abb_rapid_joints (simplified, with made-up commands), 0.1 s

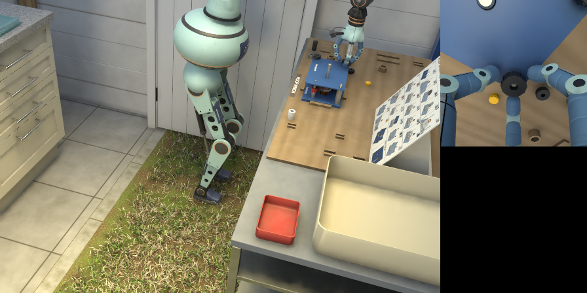R joints 15 37 91 2 47 -110, 522 -145 951, -1 0 -100, -6 100 0, 37, tips 0 -27 146, 23 13 146, -23 13 146. Torso joints 310. Base. Camera 460 -1946 1755, -18 79 -59, 96 27 8
MoveAbsJ [15.3,37.0,91.2,1.7,47.4,-110.0], v10, fine, tool0;
g_MoveTo 37.2;
Set_thumb [0.0,-26.7,146.2];
Set_index [23.1,13.2,146.2];
Set_middle [-23.1,13.0,146.5];
Set_torso [309.9];
Set_base [0.0,0.0,0.0];

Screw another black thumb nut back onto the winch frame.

MoveAbsJ [15.3,36.9,91.5,1.6,47.1,-137.7], v20, fine, tool0;
g_MoveTo 37.3;
Set_thumb [0.0,-26.3,146.2];
Set_index [22.9,13.3,146.3];
Set_middle [-23.2,13.1,146.4];
Set_base [-0.1,-0.2,0.0];
